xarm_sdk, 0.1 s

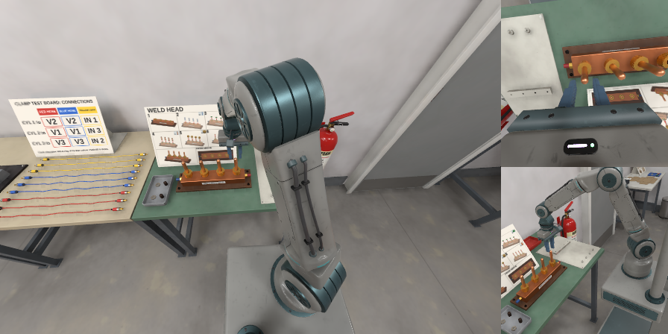R 501 190 169, 1 0 -100, -2 100 0, 30. Base. Head -2 50. Camera 1 147 678, 65 -3 -76, -4 -100 0
arm.set_servo_cartesian([500.7, 190.5, 169.1, 179.9, 0.4, -178.6])
arm.set_gripper_position(231)
base.move(0.0, 0.0, 0.0)
head.move(-2.4, 49.6)

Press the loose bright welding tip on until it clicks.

arm.set_servo_cartesian([500.4, 190.5, 169.2, 179.9, 0.3, -178.6])
arm.set_gripper_position(0)
base.move(0.0, 0.1, 0.0)
head.move(-2.3, 49.6)
